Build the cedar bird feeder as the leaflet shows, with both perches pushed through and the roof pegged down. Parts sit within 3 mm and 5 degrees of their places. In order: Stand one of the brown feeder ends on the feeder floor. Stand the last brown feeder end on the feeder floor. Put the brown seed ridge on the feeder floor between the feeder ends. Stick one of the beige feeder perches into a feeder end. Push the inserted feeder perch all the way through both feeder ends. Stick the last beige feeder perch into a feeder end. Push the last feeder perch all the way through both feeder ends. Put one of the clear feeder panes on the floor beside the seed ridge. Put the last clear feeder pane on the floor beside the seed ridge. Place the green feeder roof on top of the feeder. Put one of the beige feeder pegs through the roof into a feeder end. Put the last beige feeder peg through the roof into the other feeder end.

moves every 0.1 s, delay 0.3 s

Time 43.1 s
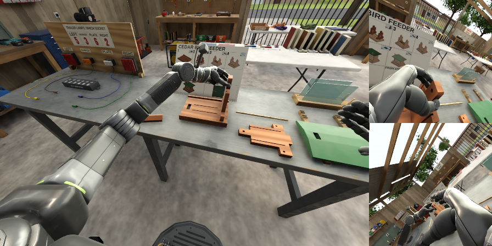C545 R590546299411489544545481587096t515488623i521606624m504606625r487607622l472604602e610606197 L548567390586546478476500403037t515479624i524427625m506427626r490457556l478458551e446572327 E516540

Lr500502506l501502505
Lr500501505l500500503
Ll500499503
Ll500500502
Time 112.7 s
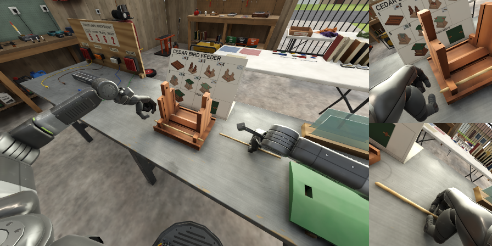C545 R571617335491599506552500586000t517535606i519556608m507544575r490540566l479539559e623573258 L458599370527595484450500414008t518470606i518437608m507457574r490460566l478461559e384565297 E516540

R501483499t501505497i501495497l501500497
R500477498t501506497i501494497m500500497r500500497
R500474499m500500497r500500497l501501497
R500473499m500500497r500500497e501485505
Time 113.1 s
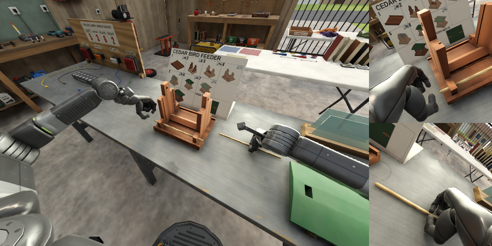C545 R571616335491599505552500586000t517536606i519554607m507544574r490540565l479539559e623572258 L458599370526595484450500414008t518470606i518437608m507457574r490460566l478461559e384565297 E516540

R500478499m500500497r500500497l500500498
Rm500500497r500500497l500500498
Rm500500497l500500498
R501499499
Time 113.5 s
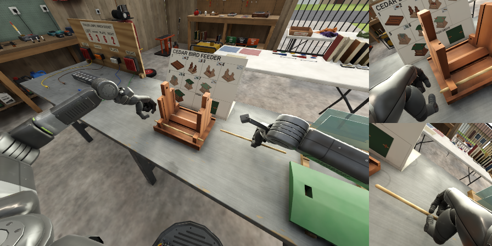C545 R571607335491599506552500586000t518536606i519554607m507544570r490540561l479540555e623568260 L458599370527595484450500414008t518470606i518437608m507457574r490460566l478461559e384565297 E516540

Rm500500497r500501498l500501498
hold
R500499501
R498497512501499501500m500501498r499501499l500501499
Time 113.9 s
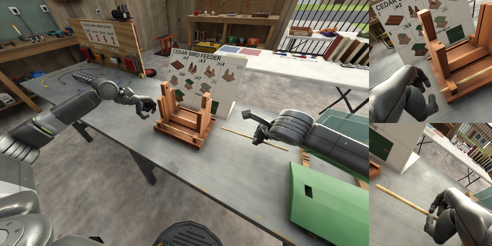C545 R571604335491599505552500586000t518536606i519554607m507544566r490540558l479540553e623567260 L458599370527595484450500414008t518470606i518437608m507457574r490460566l478461559e384565297 E516540

R496495523501498502500
R494496531502498503500
R491499533502498503500r500502499
R489505525502499502500
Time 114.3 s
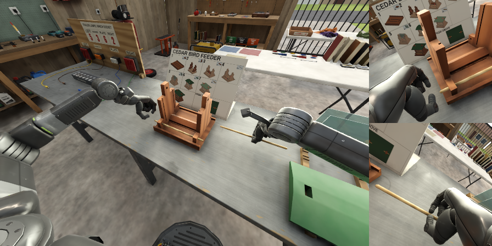C545 R571603339490599506551500586000t518536606i519554607m507544563r490541557l478541551e623567261 L458599370526595484450500414008t518470606i518437608m507457574r490460566l478461559e384565297 E516540

R489509516502499502500
R494508507
hold
L501498499
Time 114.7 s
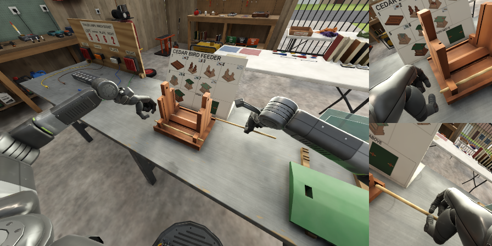C545 R567604350486599507549500587000t518536606i519554607m507545563r490543556l478542551e617568268 L458599370526595484450500414008t518470606i518437608m507457574r490460566l478461559e384565296 E516540

hold
R500499499
hold
R498499500
R494499502
R492499503
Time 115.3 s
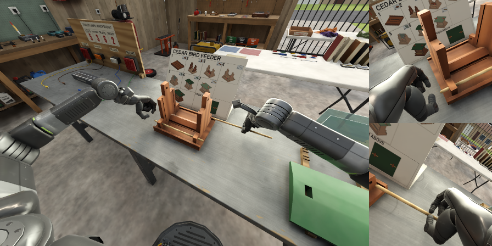C545 R566606352486599508549500587000t518536606i519554607m507545563r490543556l478542551e616569269 L458599370527595484450500414008t518470606i518437608m507457574r490460566l478461559e384565296 E516540

R494499502
R496499502
R496499502
R497499501
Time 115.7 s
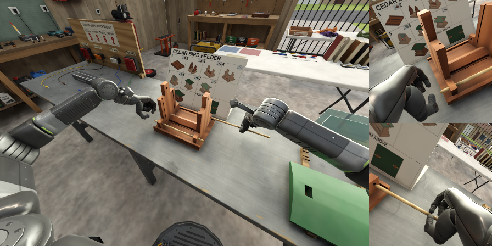C545 R563606353486599508549500587000t518536606i519554607m507545563r490543556l478542551e614569271 L458599370527595484450500414008t518470606i518437608m507457574r490460566l478461559e384565296 E516540

hold
hold
hold
hold
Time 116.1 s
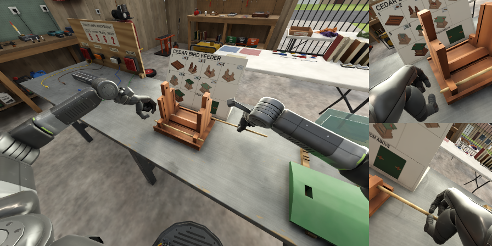C545 R562606354486599508549500587000t518536606i519554607m507545563r490543556l478542551e613570272 L458599370527595484450500414008t518470606i518437608m507457574r490460566l478461559e384565296 E516540

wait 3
R496499501
R490499504e493497509
R486499506
R487499507t500505498i501496498
R492499504500501500500t500502499i500499499
Rt500499500i500501500
